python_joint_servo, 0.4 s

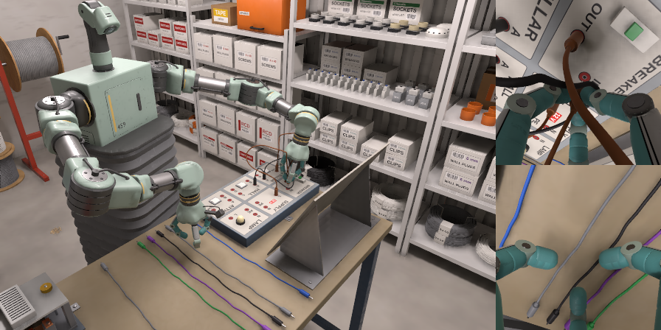R joints 82 33 -105 111 -130 89 -21, 433 -129 50, 0 0 -100, -24 -97 0, 44, tips 0 -30 133, 26 15 133, -26 15 133. L joints 76 36 -81 59 -121 108 39, 580 282 88, -16 -19 -97, 61 75 -25, 7, tips 0 11 145, 11 -6 146, -9 -5 146. Torso joints 449. Base. Camera 1012 -833 841, -41 76 -50, 88 47 -1
right.servo_j([1.423, 0.570, -1.831, 1.939, -2.273, 1.546, -0.359])
right.gripper.move(0.044)
right.move_thumb(0.000, -0.030, 0.133)
right.move_index(0.026, 0.015, 0.133)
right.move_middle(-0.026, 0.015, 0.133)
left.servo_j([1.326, 0.622, -1.420, 1.030, -2.111, 1.878, 0.674])
left.gripper.move(0.007)
left.move_thumb(0.000, 0.011, 0.145)
left.move_index(0.011, -0.006, 0.146)
left.move_middle(-0.009, -0.005, 0.146)
torso.move(0.449)
base.move(0.000, 0.000, 0.000)

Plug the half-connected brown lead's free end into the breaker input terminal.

right.move_index(0.026, 0.015, 0.132)
right.move_middle(-0.026, 0.015, 0.132)
left.servo_j([1.305, 0.611, -1.417, 1.013, -2.111, 1.855, 0.676])
left.gripper.move(0.010)
left.move_thumb(0.000, -0.007, 0.134)
left.move_index(-0.012, 0.007, 0.129)
left.move_middle(0.015, 0.009, 0.128)
